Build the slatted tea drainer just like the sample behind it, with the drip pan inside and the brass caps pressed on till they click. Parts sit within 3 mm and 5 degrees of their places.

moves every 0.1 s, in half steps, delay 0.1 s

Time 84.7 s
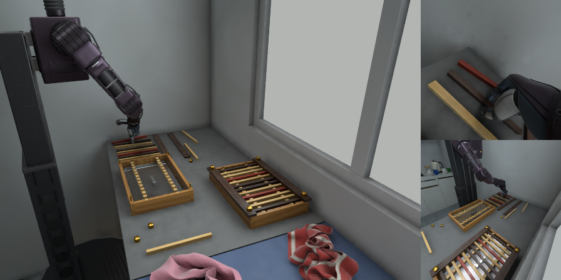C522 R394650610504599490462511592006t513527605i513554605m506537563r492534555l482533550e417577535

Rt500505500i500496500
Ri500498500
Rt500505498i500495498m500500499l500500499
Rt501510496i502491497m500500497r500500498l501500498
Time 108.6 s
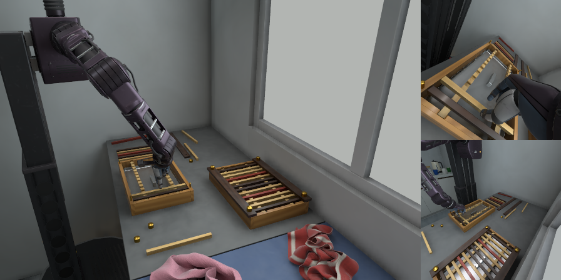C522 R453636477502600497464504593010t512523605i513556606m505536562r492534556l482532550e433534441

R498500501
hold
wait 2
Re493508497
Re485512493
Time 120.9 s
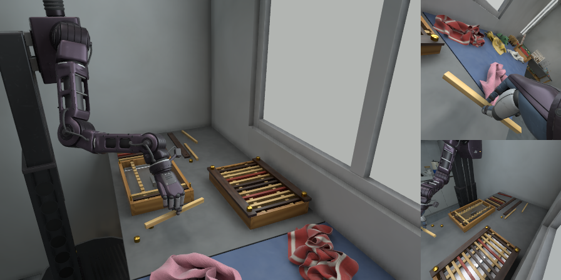C522 R474626424500600499562500422000t512529605i513547606m505537555r492534550l483532546e394581461

R488496531500460500500
R488500531500460500500
R488500531500458500500
R488500531500458500500
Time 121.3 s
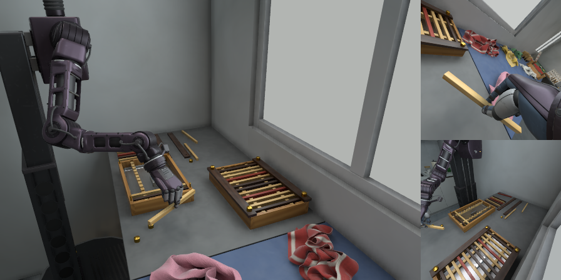C522 R472625430500600499581500442000t512529605i513547606m505537555r492534550l483532546e386578456

R488498531503458500500
R488498531503460500500
R488498531500460500500
R486500532500460500500
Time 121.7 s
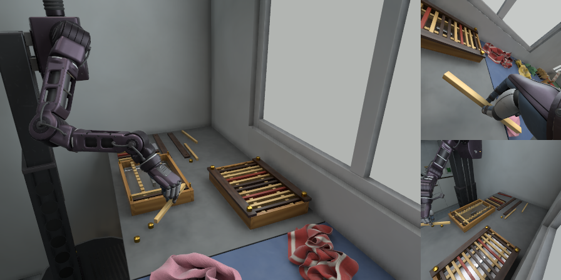C522 R469625436500600500594500467000t512529605i513547606m505537555r492534550l483532546e381574450

R488500531500460500500
R489500532500458500500
R490498531500458500500
R488498531500460500500
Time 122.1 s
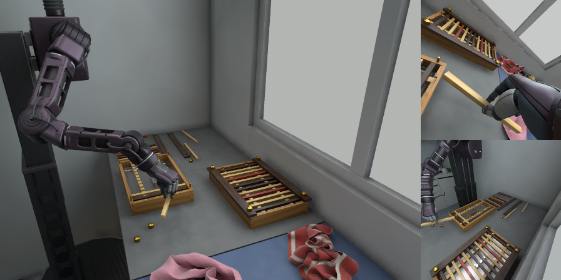C522 R467625442500600499600500495000t512529605i513547606m505537555r492534550l483532546e378568444

R488498531500460500500
R489500532501460502500
R489500532501458502500
R488500531500458500500
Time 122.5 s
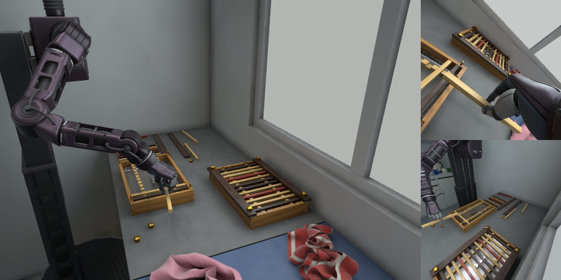C522 R465625448500600499597500522000t512529605i513547606m505537555r492534550l483532546e379560438

R486500532500458500500
R488498531500460500500
R489498532500460500500
R489498532500458500500
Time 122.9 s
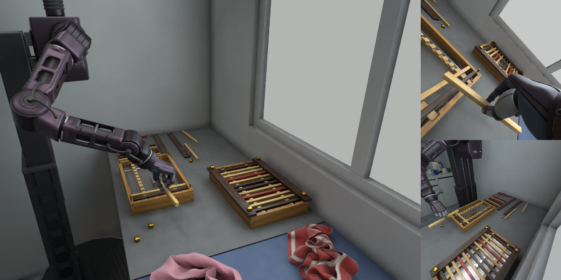C522 R462625453500600499587500549000t512529605i513547606m505537555r492534550l483532546e383554434

R487500534501458502500
R488500531501458502500
R488500531500460500500
R488498531500460500500
